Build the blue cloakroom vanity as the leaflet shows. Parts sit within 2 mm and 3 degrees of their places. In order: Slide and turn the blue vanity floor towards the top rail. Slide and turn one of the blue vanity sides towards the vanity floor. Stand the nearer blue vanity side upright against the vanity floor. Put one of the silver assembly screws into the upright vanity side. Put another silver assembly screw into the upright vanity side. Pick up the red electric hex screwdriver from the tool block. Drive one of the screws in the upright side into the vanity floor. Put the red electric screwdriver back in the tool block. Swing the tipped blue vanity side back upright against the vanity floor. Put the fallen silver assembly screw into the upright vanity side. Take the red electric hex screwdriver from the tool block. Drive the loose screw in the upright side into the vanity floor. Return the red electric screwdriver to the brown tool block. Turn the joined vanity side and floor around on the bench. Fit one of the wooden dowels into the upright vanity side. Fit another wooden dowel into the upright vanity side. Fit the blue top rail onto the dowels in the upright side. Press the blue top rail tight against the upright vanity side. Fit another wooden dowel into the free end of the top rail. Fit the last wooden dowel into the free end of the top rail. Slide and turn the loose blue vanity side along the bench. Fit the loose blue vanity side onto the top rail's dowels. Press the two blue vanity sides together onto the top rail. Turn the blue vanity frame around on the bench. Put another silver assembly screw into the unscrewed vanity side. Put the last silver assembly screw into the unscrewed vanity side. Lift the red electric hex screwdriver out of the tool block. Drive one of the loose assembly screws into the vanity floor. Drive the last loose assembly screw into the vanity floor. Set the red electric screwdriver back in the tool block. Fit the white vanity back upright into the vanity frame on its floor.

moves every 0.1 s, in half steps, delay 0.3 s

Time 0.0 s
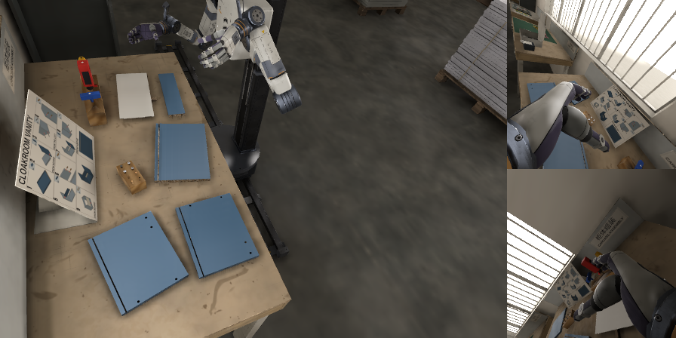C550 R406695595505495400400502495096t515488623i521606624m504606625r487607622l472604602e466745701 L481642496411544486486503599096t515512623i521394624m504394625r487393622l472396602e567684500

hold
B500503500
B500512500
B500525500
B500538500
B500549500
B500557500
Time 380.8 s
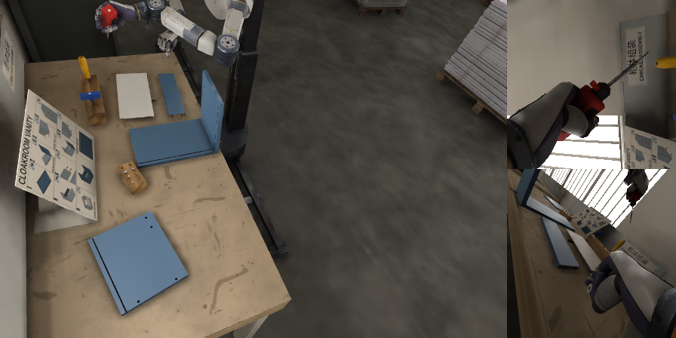C550 R424740636484588456469453417000t521545581i517548624m506544574r490540566l478539560e413700757 L382663543452539422586537465003t515465622i520440624m504453621r487446622l472442608e502666542

B500505512
B500510525
B500515538
B501519549
B502523558
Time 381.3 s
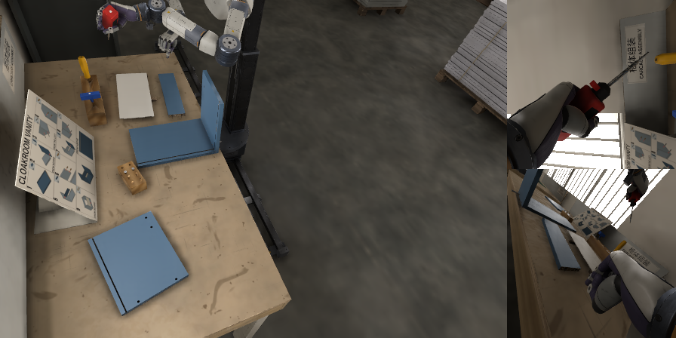C550 R426740632486588455472453416000t521545581i517548624m506544574r490540566l478539560e412700752 L387662538455539420588536468003t515465622i520440624m504453621r487446622l472442608e507666540

B503526566
B504529573
B506531577
B508531580
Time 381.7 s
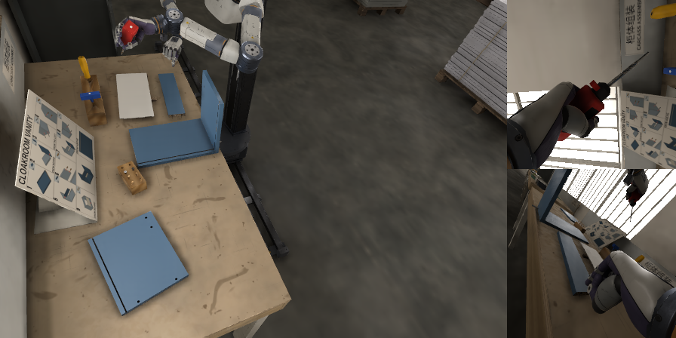C550 R439740611493588454486453413000t521545581i517548624m506544574r490540566l478539560e405700727 L416663511468539414591536483003t515465622i520440624m504453621r487446622l472442608e534666533

Lt499475490i501512496 B510531580
B512529578
B513526573
Li499511497 B512523567
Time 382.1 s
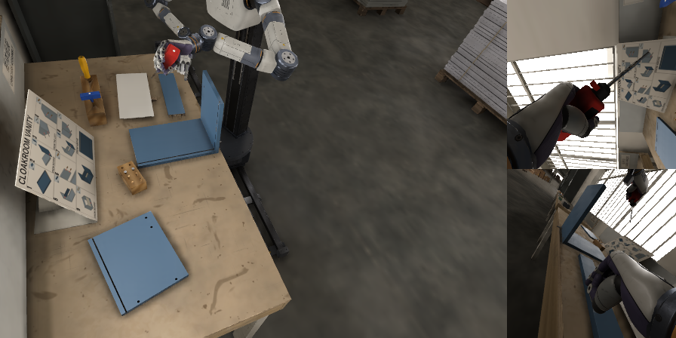C550 R460740584504588453506453412000t521545581i517548624m506544574r490540566l478539560e400700689 L461663481489539409593537504003t515465622i520441623m504453621r487446622l472442608e570666530

B511520559
L500496504500498500500 B511516549
B509512538
B506508526
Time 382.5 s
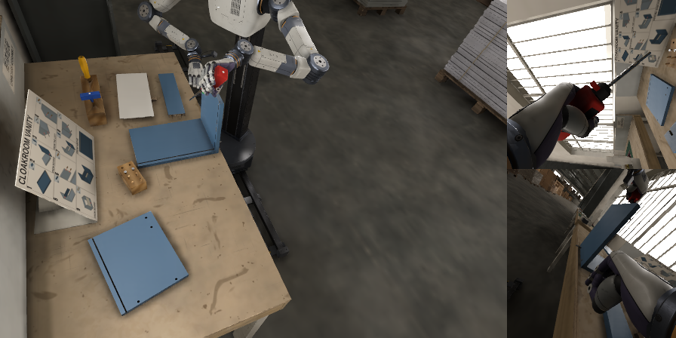C550 R481740564513588455524453415000t521545581i517548624m506544574r490540566l478539560e401700655 L501663463507539408590537522003t515465622i521440624m504453621r487446622l473442608e599666533

B503504514
hold
hold
L498496504
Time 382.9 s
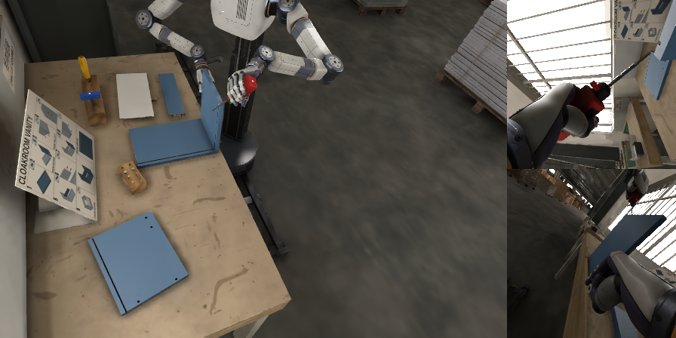C550 R490740556517588456531453417000t521545581i517548624m506544574r490540566l478539560e402700641 L519663458515539409588537531003t515465622i521440624m504453621r487446622l472442608e610666536

Lt501476491
hold
hold
hold
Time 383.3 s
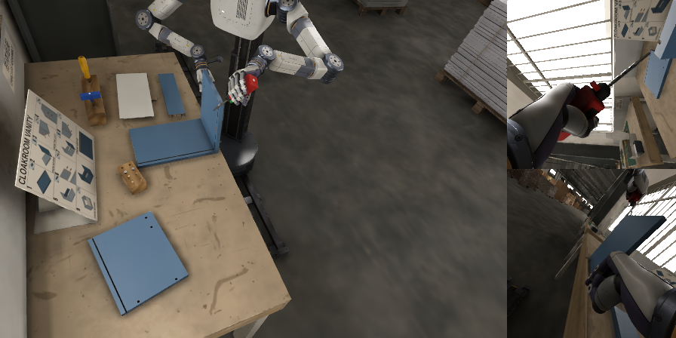C550 R489740557517588456531453417000t521545581i517548624m506544574r490540566l478539560e402700641 L518662459515539409588537530003t515465622i521440624m504453621r487446622l472442608e610666536

hold
hold
hold
R500500500 L501502502
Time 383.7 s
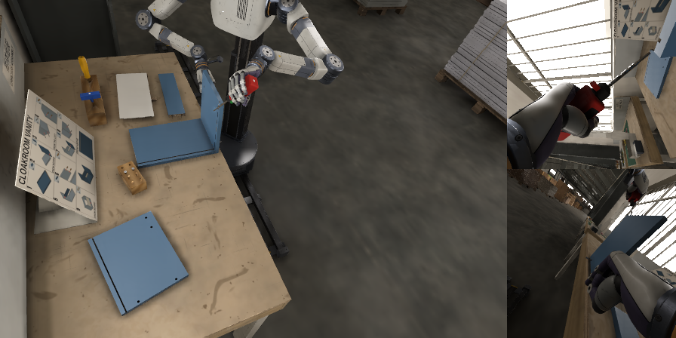C550 R489740557517588456531453417000t521545581i517548624m506544574r490540566l478539560e402700641 L519662459515539409588537531003t515465622i521440624m504453621r487446622l472442608e610666536

R493500497500506500500 L509514504503494505500
R485500491500514500500 L518530505505488508500
R476500484500524500500 L530552510509480514500
R467500478500532500500 L539570513512474519500
R462500477500536500500 L547582515514470522500
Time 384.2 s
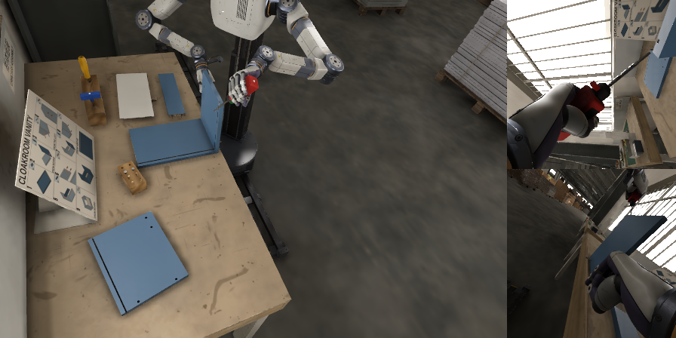C550 R489740556516588456529453416000t521545581i517548624m506544574r490540566l478539560e403700641 L520664459517540410586538533003t515465622i521440624m504453621r487446622l472442608e610668537

R461500475500536500500 L550584516512470523500
R462500474498536501500e525520494 L548584519512470523500
R462498474499538503500 L546582520512472523500e512528526
R462500474501538502500 L547584525512472523500e512526526
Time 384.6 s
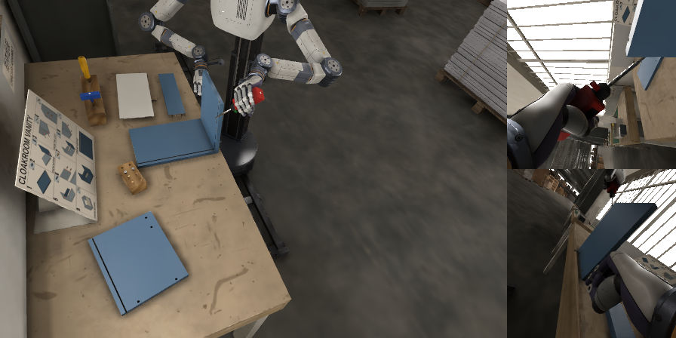C550 R481740552506588454510453412000t521545581i517548624m506544574r490540566l478539560e407705643 L528679461526550417573545551003t515465622i521440624m504453621r487446622l472442608e612675542

R462500474500536500500 L548584527512472523500e513524527
R462500474500536500500 L546586532513472525500
R463498476498536501500 L546584535513474525500
R468500480501530502500 L542588540514474526500
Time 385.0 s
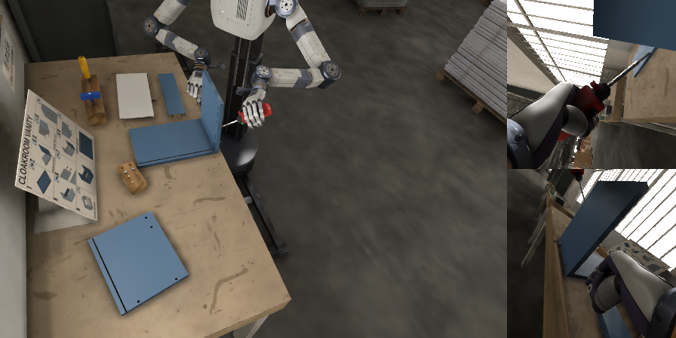C550 R473740547494588454487453412000t521545581i517548624m506544574r490540566l478539560e413709641 L538697466532561428554551567003t515465622i521440624m504453621r487446622l472442608e615681548

R479500485501520502500 L538586545514476526500
R489498493500510500500 L533584548517476527500
R496500498 L528584551517476527500e510520531
L519584556517478527500e506522532
